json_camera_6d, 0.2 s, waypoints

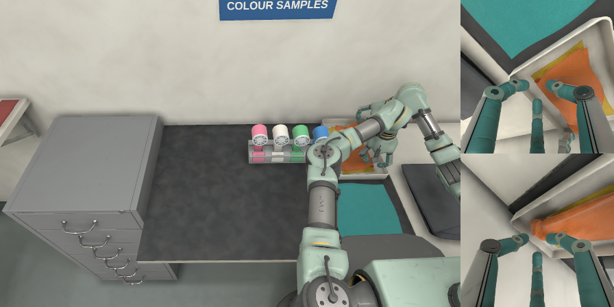R 550 -134 1133, -18 23 96, -91 33 -25, 32, tips 0 -24 147, 21 12 147, -20 12 147. L 534 22 1018, 18 58 79, -98 6 18, 32, tips 0 24 147, 20 -12 147, -21 -12 147. Base. Camera 892, -2 -63 -78
{"right": {"position": [0.550, -0.134, 1.133], "rotation": [0.370, 0.917, -0.147, -0.910, 0.327, -0.253], "gripper": 0.032, "thumb": [0.000, -0.024, 0.147], "index": [0.021, 0.012, 0.147], "middle": [-0.020, 0.012, 0.147]}, "left": {"position": [0.534, 0.022, 1.018], "rotation": [-0.060, 0.813, -0.580, -0.982, 0.058, 0.182], "gripper": 0.032, "thumb": [0.000, 0.024, 0.147], "index": [0.020, -0.012, 0.147], "middle": [-0.021, -0.012, 0.147]}, "base": [0.000, 0.000, 0.000]}

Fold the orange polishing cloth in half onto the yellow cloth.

{"right": {"position": [0.545, -0.144, 1.153], "rotation": [0.444, 0.893, -0.065, -0.864, 0.408, -0.296], "gripper": 0.032, "thumb": [0.000, -0.023, 0.147], "index": [0.021, 0.012, 0.147], "middle": [-0.020, 0.011, 0.147]}, "left": {"position": [0.550, 0.014, 1.038], "rotation": [0.009, 0.821, -0.571, -0.983, 0.113, 0.148], "gripper": 0.032, "thumb": [0.000, 0.024, 0.147], "index": [0.020, -0.012, 0.147], "middle": [-0.021, -0.012, 0.147]}, "base": [0.000, 0.001, 0.000]}
